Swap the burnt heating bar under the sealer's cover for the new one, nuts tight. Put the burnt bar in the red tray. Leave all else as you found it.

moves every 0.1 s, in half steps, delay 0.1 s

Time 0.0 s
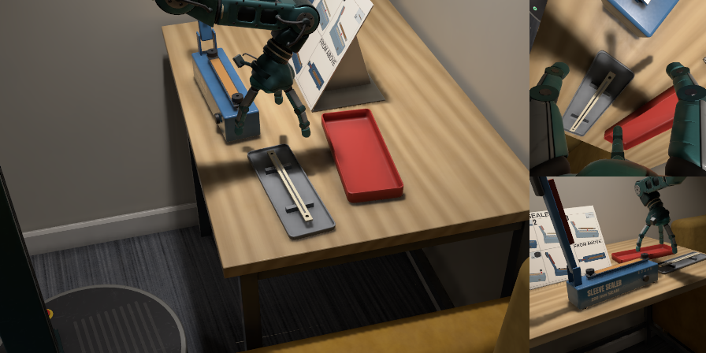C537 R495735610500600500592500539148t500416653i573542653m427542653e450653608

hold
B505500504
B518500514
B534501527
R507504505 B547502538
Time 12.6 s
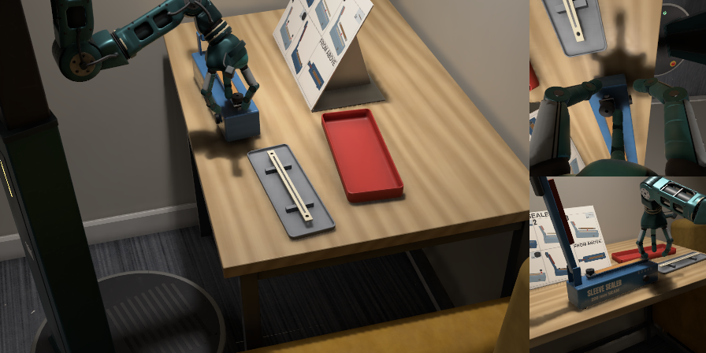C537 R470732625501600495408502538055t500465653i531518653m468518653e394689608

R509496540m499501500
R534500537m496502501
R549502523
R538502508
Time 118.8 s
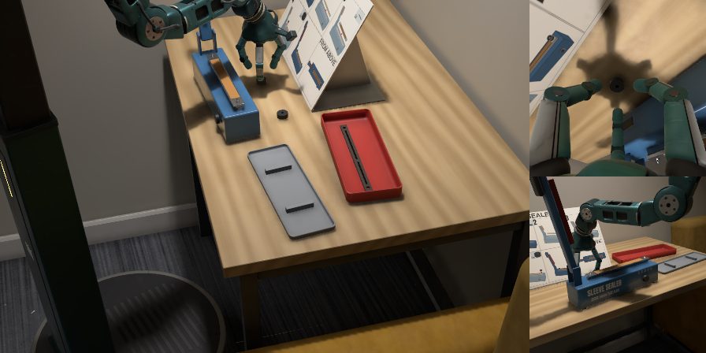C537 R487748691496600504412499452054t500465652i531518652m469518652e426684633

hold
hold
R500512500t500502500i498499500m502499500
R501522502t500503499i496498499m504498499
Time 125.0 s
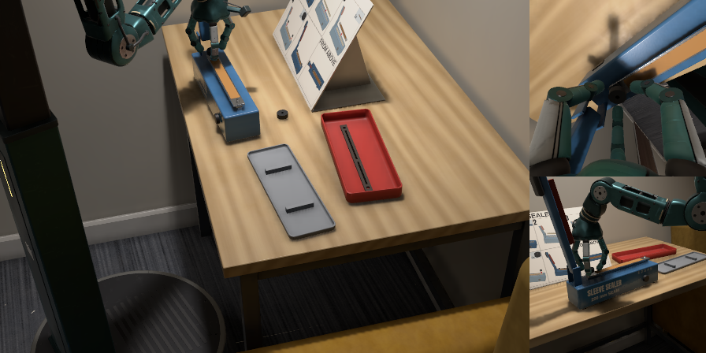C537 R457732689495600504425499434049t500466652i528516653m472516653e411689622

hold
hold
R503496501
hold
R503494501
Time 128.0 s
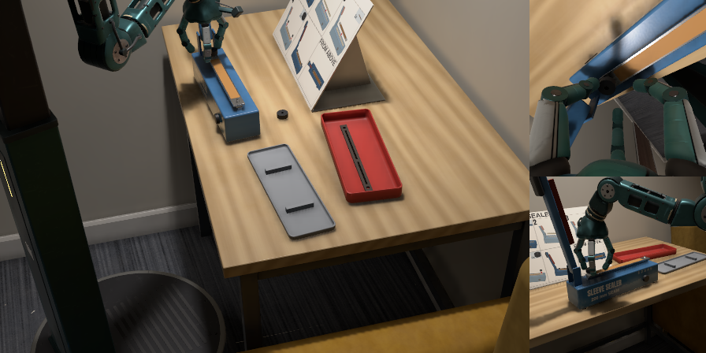C537 R453731686496600505425500434057t500460653i530517653m469518653e408689617

R498502472t500507499
R494502474t500508499
R501500479t500509498
R514500488t500509498
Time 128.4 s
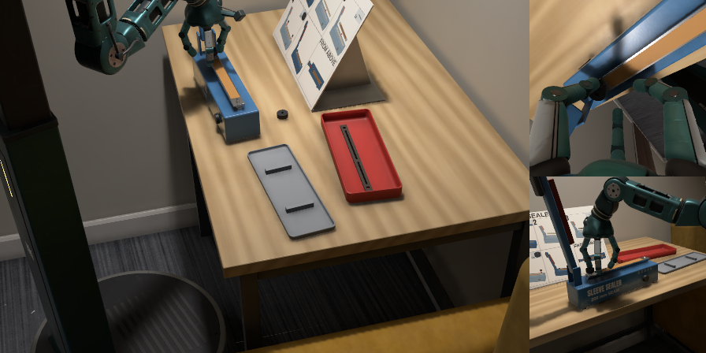C537 R454731681496600505425500434057t500461653i530517653m469518653e406690614

R522498514
R520496537t500498501
R500498549t500496501
R477502545
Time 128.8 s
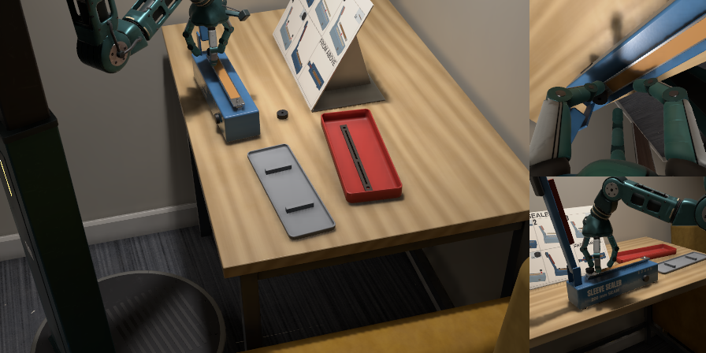C537 R457731683495600504425500434051t500469652i530517653m469518653e408689617

R467504519t500498500
R473502491
R491502478
R506502477
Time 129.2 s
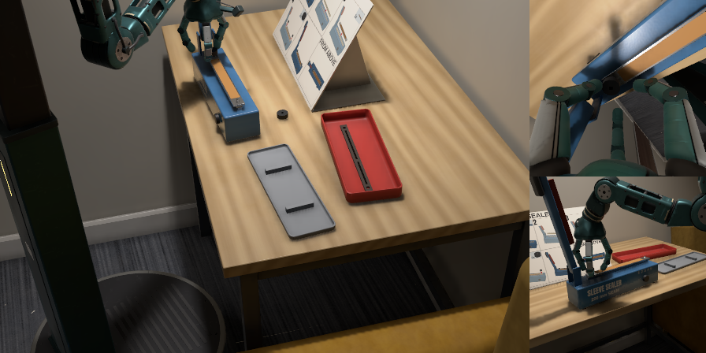C537 R452731687496600504425500434055t500463653i530517653m469518653e408689618

R512504474t500505499
R507502470t500507499
R498502470
R493502472t500508499
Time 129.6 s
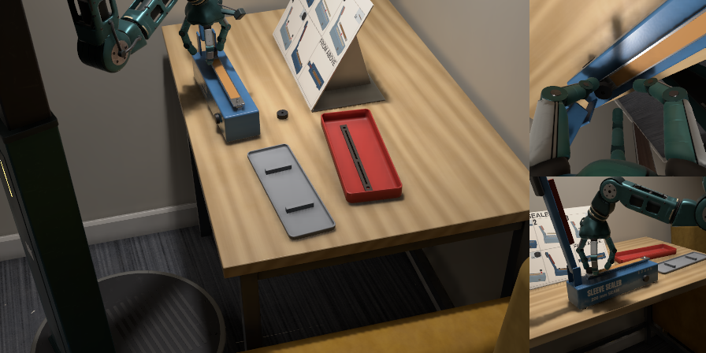C537 R454731683496600505425500434057t500460653i530517653m469518653e407689616

R501500479t500509499
R513498489t500509498
R522496514
R520498537t500498500
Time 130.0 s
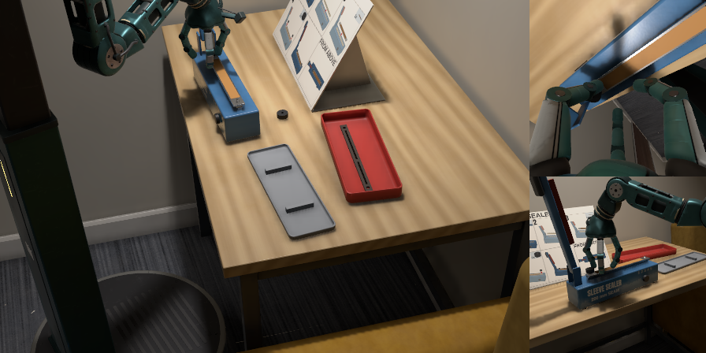C537 R455731679496600505425500434052t500468652i530517653m469518653e406690614

R500500549t500496501
R477502545t500495501
R469502519
R474502493
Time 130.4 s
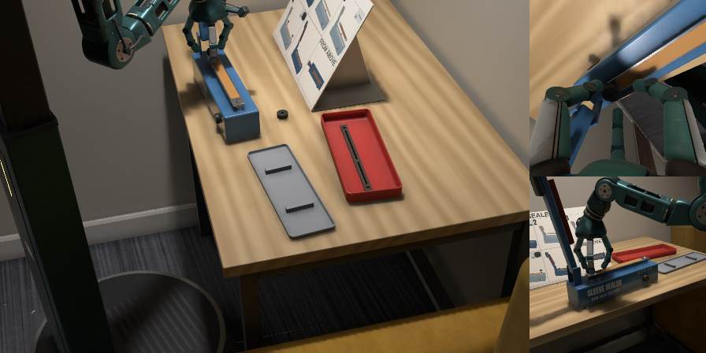C537 R455731687495600504425499434053t500466652i530517653m469518653e409689619

R491502478
R506502477
R512502474t500505499
R506504471t500507499
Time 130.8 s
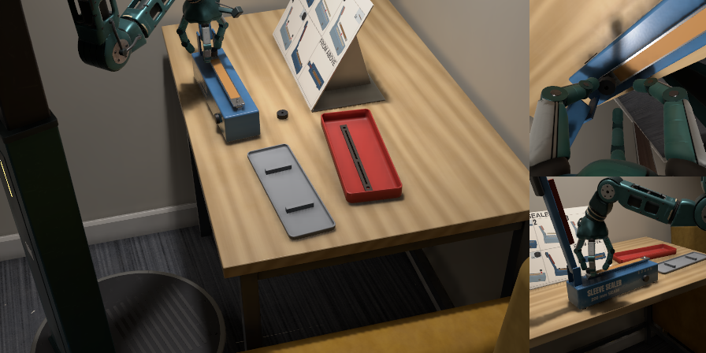C537 R453731686496600505425500434057t500460653i530517653m469518653e408689617

R497502470t500508499
R493502472t500509499
R503500479t500510498
R514500488t500509498
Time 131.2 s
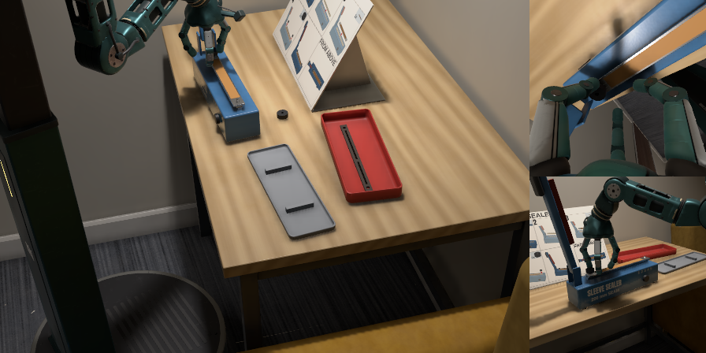C537 R454731681496600505425500434056t500461653i530517653m469518653e406690614

R522498514
R520498537t500498501
R500498549t500495501
R477502545
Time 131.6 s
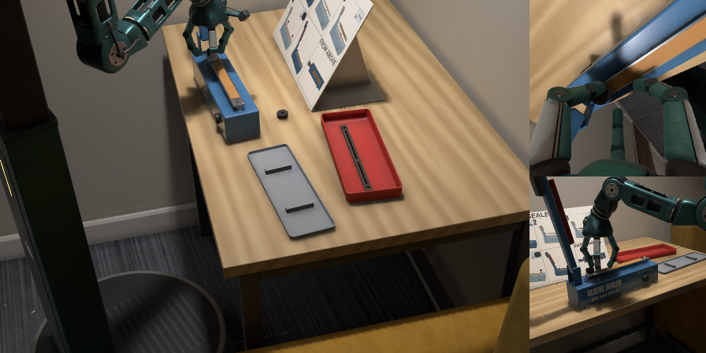C537 R457731682495600504425500434051t500469652i530517653m469518653e408689617

R467502519
R474502493
R491502478
R506502477
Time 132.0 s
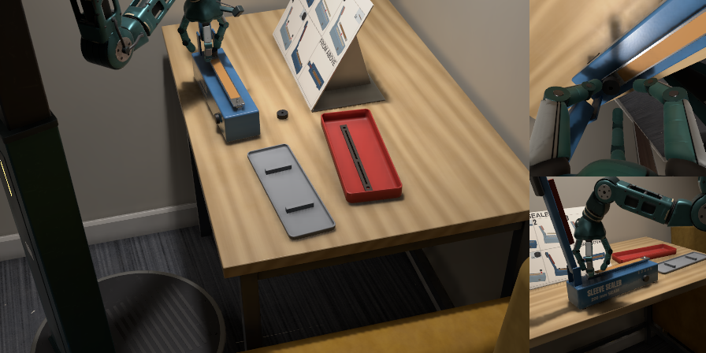C537 R452731687496600504425500434055t500463653i530517653m469518653e408689618

R511504472t500505499
R506504471t500507499
R497502470t500508499
R493502472
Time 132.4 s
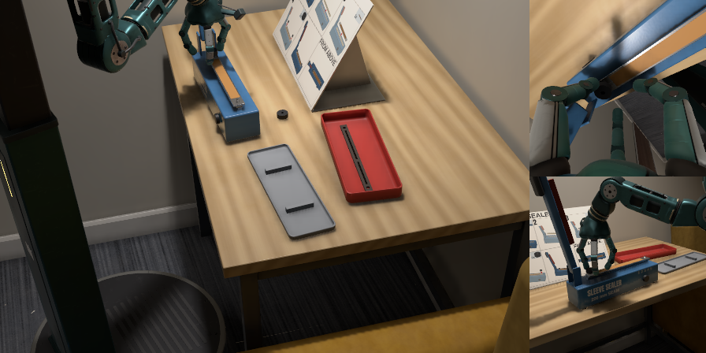C537 R454731683496600505425500434057t500460653i530517653m469518653e407689615

R503500479t500510498
R513498489t500509498
R522496514
R520498537t500498501
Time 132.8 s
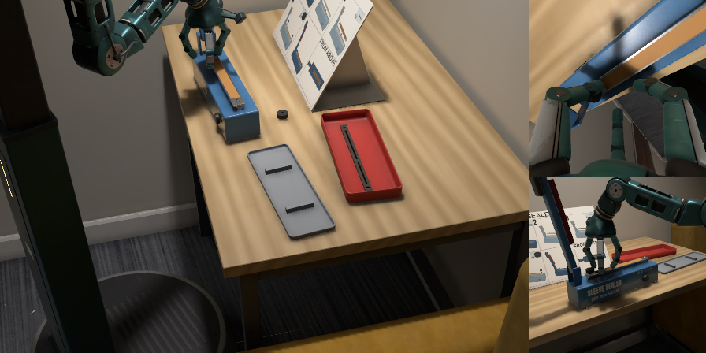C537 R455731679496600505425500434052t500468652i530517653m469518653e406690614

R500500549t500496501
R478502546t500495501
R477502529
hold
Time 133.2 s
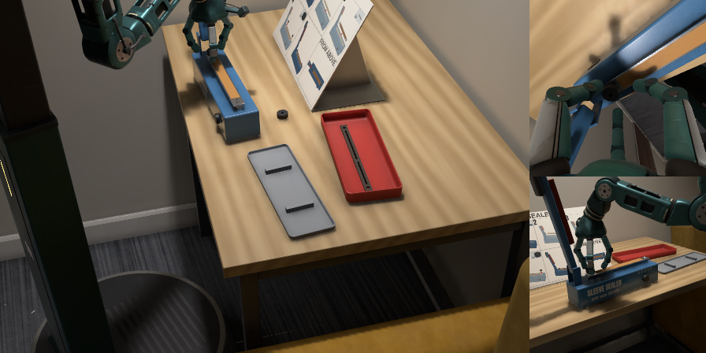C537 R455731688495600504425499434053t500466652i530517653m469518653e409689619

hold
hold
R502500499
hold
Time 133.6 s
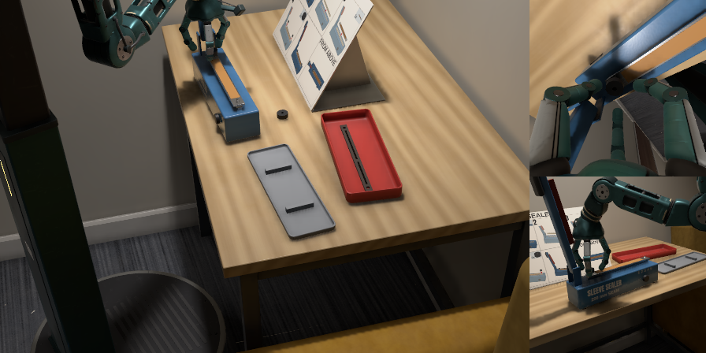C537 R454731689496600504425500434054t500465653i530517653m469518653e410689620

R495500494
R488502484
R489502478
R501502479
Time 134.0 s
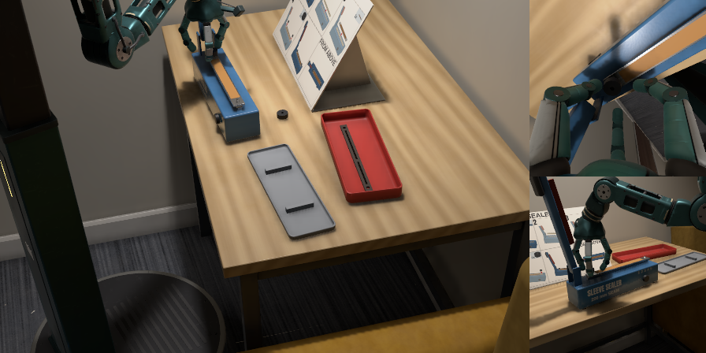C537 R453731688496600504425500434054t500464653i530517653m469518653e409689619

R508502476t500503499
R508504471t500506499
R503502470t500507499
R495502471t500508499
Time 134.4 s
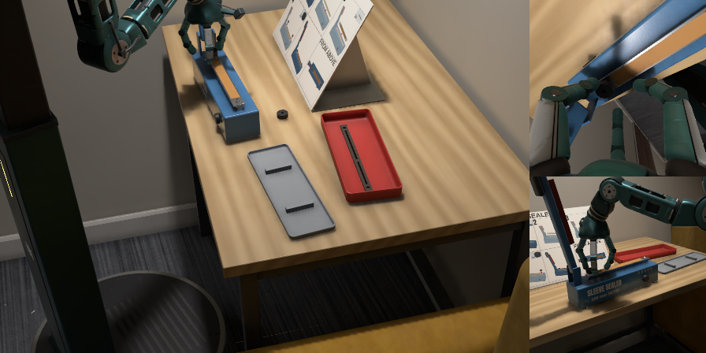C537 R454731684496600505425500434057t500460653i530517653m469518653e407689616

R497502477t500509498
R507500483
R519498502498500501500t500506498
R524496526t500499500
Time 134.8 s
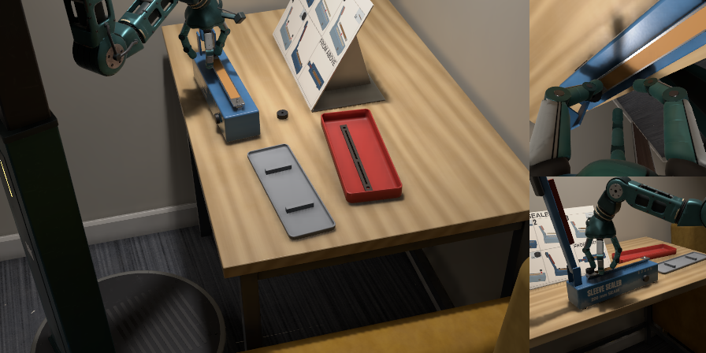C537 R454731679496600505425500434052t500467652i530517653m469518653e405690613

R511498546t500497501
R487500551t500496501
R470502535
R469504504
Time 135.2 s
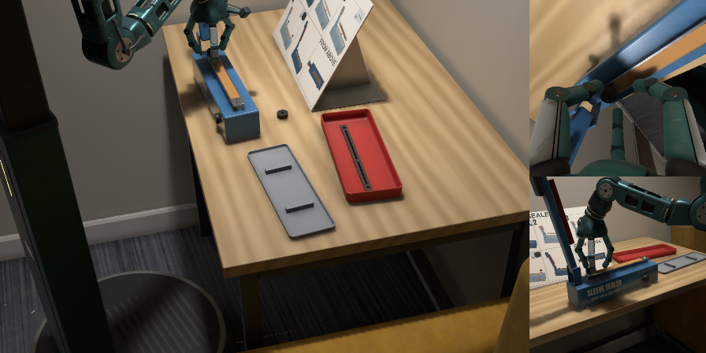C537 R456731686495600504425499434053t500466652i530517653m469518653e409689619

R482502482
R499502476
R510502475
R511504472t500506499
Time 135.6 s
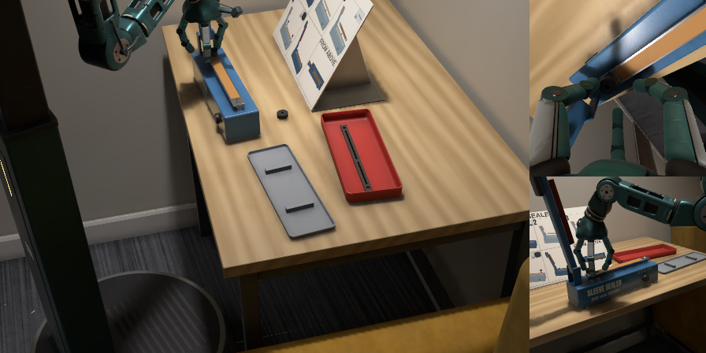C537 R452731686496600505425500434057t500460653i530517653m469518653e408689617

R503502470t500507499
R495502471t500508499
R497500475t500509499
R507500483t500509499
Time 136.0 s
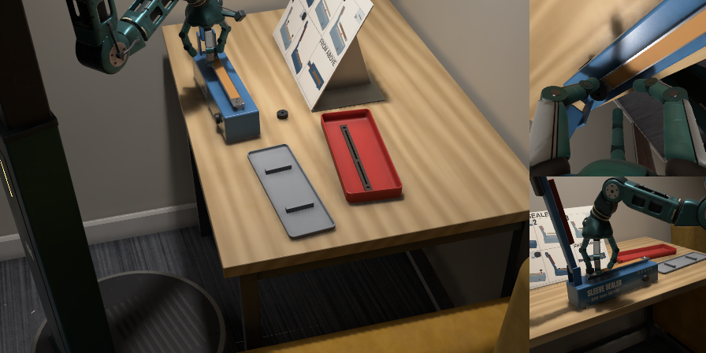C537 R454731681496600504425500434057t500460653i530517653m469518653e406690614

R519498502t500507499
R525496528t500499500
R510498544t500497500
R486500549t500496500
